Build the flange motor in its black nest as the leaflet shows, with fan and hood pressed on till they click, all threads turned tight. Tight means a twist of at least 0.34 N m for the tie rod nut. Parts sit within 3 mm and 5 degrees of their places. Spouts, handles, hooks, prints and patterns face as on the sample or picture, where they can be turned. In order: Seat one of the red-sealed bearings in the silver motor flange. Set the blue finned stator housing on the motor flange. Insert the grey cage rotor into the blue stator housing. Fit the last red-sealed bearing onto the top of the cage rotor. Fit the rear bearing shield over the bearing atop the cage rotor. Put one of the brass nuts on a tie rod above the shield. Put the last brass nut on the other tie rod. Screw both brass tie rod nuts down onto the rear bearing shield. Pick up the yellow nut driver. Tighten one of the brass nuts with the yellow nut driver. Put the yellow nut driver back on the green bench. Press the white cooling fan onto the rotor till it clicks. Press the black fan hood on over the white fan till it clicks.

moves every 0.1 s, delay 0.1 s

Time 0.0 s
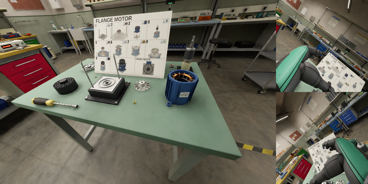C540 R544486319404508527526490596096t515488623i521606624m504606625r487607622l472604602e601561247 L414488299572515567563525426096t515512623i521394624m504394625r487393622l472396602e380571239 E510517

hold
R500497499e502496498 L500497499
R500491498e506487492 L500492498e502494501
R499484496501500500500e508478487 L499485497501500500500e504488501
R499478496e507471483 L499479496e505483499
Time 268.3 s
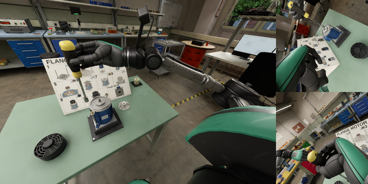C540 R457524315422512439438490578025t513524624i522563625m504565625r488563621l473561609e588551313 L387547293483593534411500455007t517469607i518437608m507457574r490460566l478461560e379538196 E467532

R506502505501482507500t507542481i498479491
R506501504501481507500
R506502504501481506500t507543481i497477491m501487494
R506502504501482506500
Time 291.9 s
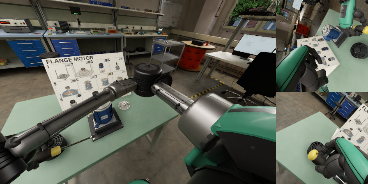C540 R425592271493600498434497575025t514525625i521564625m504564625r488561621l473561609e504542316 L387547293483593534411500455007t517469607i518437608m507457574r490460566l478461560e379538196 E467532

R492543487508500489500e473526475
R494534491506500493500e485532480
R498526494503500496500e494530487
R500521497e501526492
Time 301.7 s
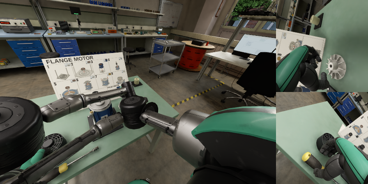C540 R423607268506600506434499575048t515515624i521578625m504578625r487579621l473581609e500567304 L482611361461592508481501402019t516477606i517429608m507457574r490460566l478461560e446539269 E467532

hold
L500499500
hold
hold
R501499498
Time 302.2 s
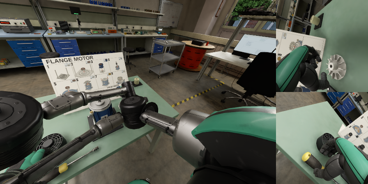C540 R423607268506600506434499575048t515515624i521578625m504578625r487579621l473581609e500567304 L482611361461592508481501402019t516477606i517429608m507457574r490460566l478461560e447538269 E467532

R502499492
R503500484
R505501472
R508502462e485504481
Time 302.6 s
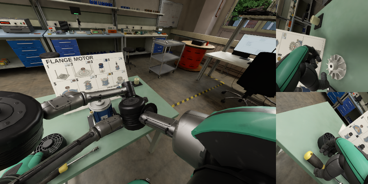C540 R424607263506600506434499575048t515515624i521578625m504578625r487579621l473581609e497568301 L482611361461592508481501402019t516477606i517429608m507457574r490460566l478461560e447538269 E467532

R508509460
R507517465e492515477
R505518475e499521479
R503515485e503520484
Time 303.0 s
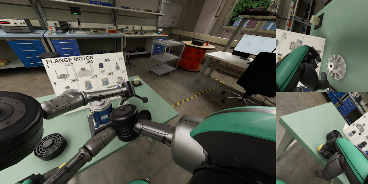C540 R427612247506600506434499575048t515515624i521578625m504578625r487579621l473581609e493573292 L483611361461592508481501402019t516477606i517429608m507457574r490460566l478461560e447538269 E467532

R502509493e504512491
Re502505497
hold
hold
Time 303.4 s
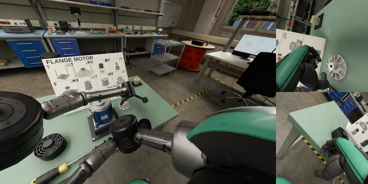C540 R428615245506600506434499575048t515515624i521578625m504578625r487579621l473581609e494577290 L482611361461592508481501402019t516477606i517429608m507457574r490460566l478461560e447538269 E467532

hold
hold
L503505498
L505510496e501511500
L506514496500501501500e500518499
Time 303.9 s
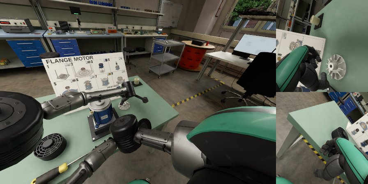C540 R428615245506600506434499575048t515515624i521578625m504578625r487579621l473581609e494577290 L483612360461592508481501402019t516477606i517429608m507457574r490460566l478461560e447540269 E467532

L504514498e501520498
L502514499e502518498
L501511499e501513498
L500507499
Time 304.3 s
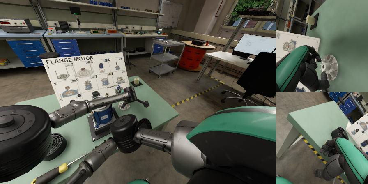C540 R428615245506600506434499575048t515515624i521578625m504578625r487579621l473581609e494577290 L485618359461592508480501402019t516477606i517429608m507457574r490460566l478461560e447547268 E467532

hold
hold
Lt501497500i500503500
Lt501495500i501505500
hold
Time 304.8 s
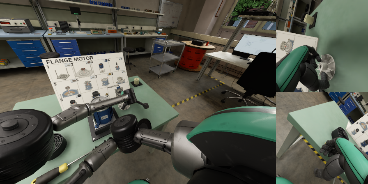C540 R428615245506600506434499575048t515515624i521578625m504578625r487579621l473581609e494577290 L485619359461592509480501402017t517476607i517431608m507457574r490460566l478461560e447548268 E467532

L500500500i500505500
Lt500498500i500505500
Li500505500
Lt500498500i501505500
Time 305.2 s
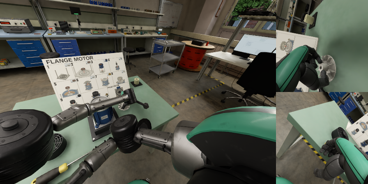C540 R428615245506600506434499575048t515515624i521578625m504578625r487579621l473581609e494577290 L485619359461592509480501402010t517472607i518437608m507457574r490460566l478461560e447548268 E467532

Lt500497500i501505500
Lt500500499i500501499
Lt500497498i500503498m500500499r500500498l501500499
Lt501494497i501505497m500500497r500500497l501499497
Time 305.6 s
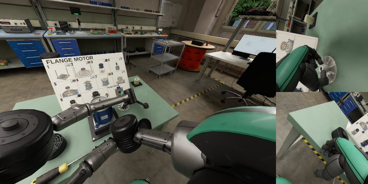C540 R428615245506600506434499575048t515515624i521578625m504578625r487579621l473581609e494577290 L485619359461592509480501402009t517472607i518439608m507457574r490460566l478461560e447548268 E467532

Li501506497
Lt501494497i502508496m500500497r500500497l501500497
Lt500494497m500500497r500500497l500500498
Lm500500497l500500498
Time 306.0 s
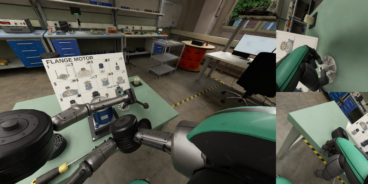C540 R428615245506600506434499575048t515515624i521578625m504578625r487579621l473581609e494577290 L485619359461592509480501402008t518470607i518438609m507457570r490460562l479461556e447548268 E467532

Li501508496m500500497r500500497l500500498
hold
Lt500496498i500506497m500500498l500500499
Lt500499499i500502499m500500501r500500501
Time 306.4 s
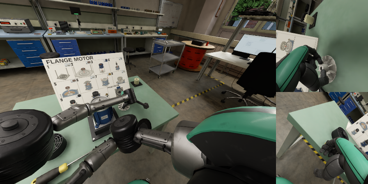C540 R428615245506600506434499575048t515515624i521578625m504578625r487579621l473581609e494577290 L485619359461592509480501402008t518470607i518438609m507457567r491460559l479461554e447548268 E467532

Lt500501500i501500500l500500501
Lt500502500i501499500
Lt500503500i500498500
Lt500503500i500496500r500500501
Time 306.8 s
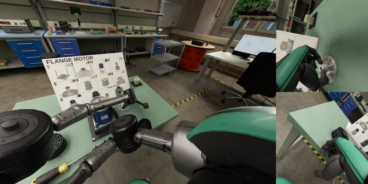C540 R428615245506600506434499575048t515515624i521578625m504578625r487579621l473581609e494577290 L485619359461592509480501402009t518471607i519438609m507457568r491460560l479461555e447548268 E467532

Lt499504500i499494500m500500503r500500502l500500502
Li499495499m500500505r500499503l500500503
Lr499499503
Lm499500503r500500502
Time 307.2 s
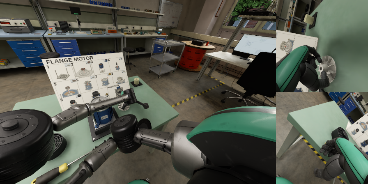C540 R428615245506600506434499575048t515515624i521578625m504578625r487579621l473581609e494577290 L485619359461592509480501402016t517476607i518431608m507457572r491459563l478461557e447548268 E467532

Lr500500502l500500502
L499501500t500499500m500500501
L498502499r500500502e497506499
L497503499499500500500e496508498
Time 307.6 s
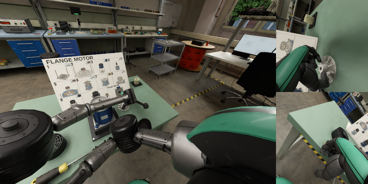C540 R428615245506600506434499575048t515515624i521578625m504578625r487579621l473581609e494577290 L484619359461592509480501402016t517475607i517431608m506457574r490459565l478461559e447549268 E467532

L497503499e497507499
hold
hold
hold
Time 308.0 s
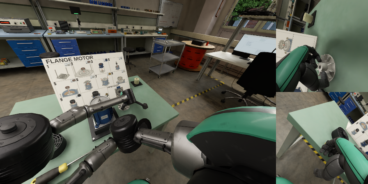C540 R428615245506600506434499575048t515515624i521578625m504578625r487579621l473581609e494577290 L484620359461592508480500402016t517475607i517431608m507457574r490460566l478461559e446550268 E467532

L500500500t501496500i500505500
hold
Li500505500
Lt500497500i500500499
Li500499500
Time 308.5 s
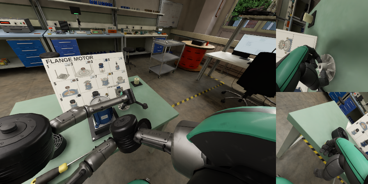C540 R428615245506600506434499575048t515515624i521578625m504578625r487579621l473581609e494577290 L484620359461592508480500402010t517471607i517435608m507457574r490460566l478461559e446550268 E467532

Lt500498500
Lt500497500
hold
Lt500497500
Lt500501499i500501499
Lt501499498i501504498m500500499r500500499l501500499
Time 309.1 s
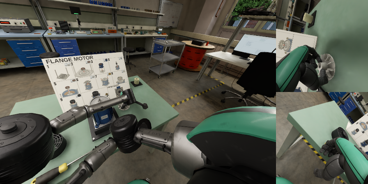C540 R428615245506600506434499575048t515515624i521578625m504578625r487579621l473581609e494577290 L484620359461592508480500402008t517468607i517433608m507457574r490460566l478461559e446550268 E467532

Lt501497498i501506498m500500497r500500497l501500497
Lt501497499i501504499
Lt500499500i500502500m500500497r500500497
Lm500500497r500500497l500500498
